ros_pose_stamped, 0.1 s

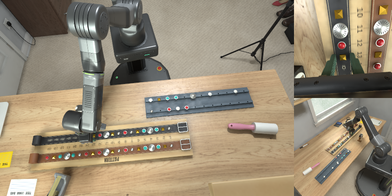R 582 -304 39, 0 0 -100, 99 -12 0, 33. Base. Camera 870 -47 928, -43 5 -90, 21 98 -5
pose: {position: {x: 0.5821, y: -0.3040, z: 0.0391}, orientation: {x: -0.749, y: -0.663, z: 0.000, w: 0.001}}
gripper: {position: 0.0329}
base: {forward: 0.0000, left: 0.0000, turn_left: 0.000}

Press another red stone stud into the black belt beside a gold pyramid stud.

pose: {position: {x: 0.5820, y: -0.3045, z: 0.0441}, orientation: {x: -0.749, y: -0.663, z: 0.000, w: 0.001}}
base: {forward: -0.0001, left: 0.0002, turn_left: 0.000}
